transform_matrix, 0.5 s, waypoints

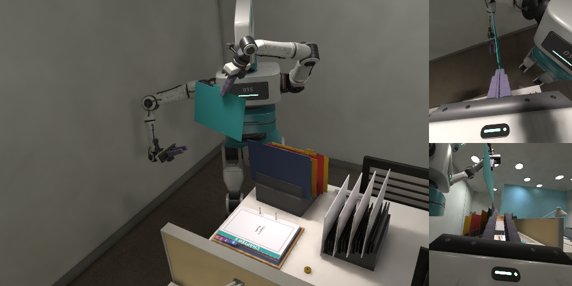R 301 -346 963, 46 78 42, 87 -49 -5, 20. L 354 -99 1280, -20 -48 -85, -82 56 -12, 0. Base. Camera 1846 84 1891, -86 -14 -50, -11 99 -11
right matrix: -0.169 0.870 0.462 0.301 -0.388 -0.490 0.781 -0.346 0.906 -0.047 0.421 0.963; gripper: 0.020
left matrix: -0.534 -0.821 -0.203 0.354 -0.675 0.558 -0.483 -0.099 0.510 -0.121 -0.852 1.280; gripper: 0.000
base: 0.000 0.000 0.000

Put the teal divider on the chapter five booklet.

right matrix: -0.205 0.880 0.429 0.296 -0.373 -0.476 0.797 -0.336 0.905 0.004 0.426 0.973
left matrix: -0.462 -0.866 -0.192 0.385 -0.772 0.499 -0.394 -0.143 0.436 -0.034 -0.899 1.167
